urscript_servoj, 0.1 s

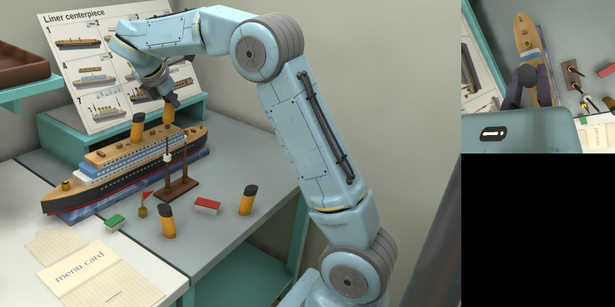R joints -5 29 -4 78 -61 97 -103, 595 -82 186, -8 -55 -83, -99 14 0, 23. Torso joints 334. Camera -53 577 571, 50 -71 -49, -79 -61 6
servoj([-0.0806, 0.5039, -0.0616, 1.3603, -1.0686, 1.6975, -1.7963])
rq_move(174)
set_torso([0.334])

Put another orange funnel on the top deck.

servoj([-0.0531, 0.5037, -0.0372, 1.3835, -1.0504, 1.5871, -1.8198])
rq_move(255)
